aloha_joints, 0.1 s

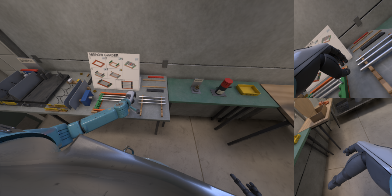R joints -30 73 -52 123 -45 -73 -136, 212 -399 922, 84 22 -49, -1 -91 -42, 96, tips 15 -12 123, 21 106 124, 4 106 125. L joints 10 35 -40 100 -28 -51 80, 495 262 924, 44 5 -90, -87 -23 -43, 18, tips 15 -30 124, 24 -64 125, 7 -63 125. Torso joints 461. Base. Head 18 52. Camera 98 24 1511, 58 19 -79, 32 -95 0
[0.174, 0.614, -0.691, 1.739, -0.495, -0.890, 1.394, 0.19, 0.015, -0.030, 0.124, 0.024, -0.064, 0.125, 0.007, -0.063, 0.125, -0.520, 1.271, -0.910, 2.149, -0.780, -1.273, -2.367, 1.00, 0.015, -0.012, 0.123, 0.021, 0.106, 0.124, 0.004, 0.106, 0.125, 0.461, 0.000, 0.000, 0.000, 0.323, 0.909]

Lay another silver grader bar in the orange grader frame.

[0.225, 0.469, -0.737, 1.685, -0.556, -0.949, 1.367, 0.19, 0.015, -0.031, 0.124, 0.024, -0.063, 0.126, 0.007, -0.063, 0.125, -0.520, 1.271, -0.910, 2.149, -0.780, -1.273, -2.367, 1.00, 0.015, -0.012, 0.123, 0.021, 0.106, 0.124, 0.004, 0.106, 0.125, 0.461, 0.000, 0.000, 0.000, 0.321, 0.909]
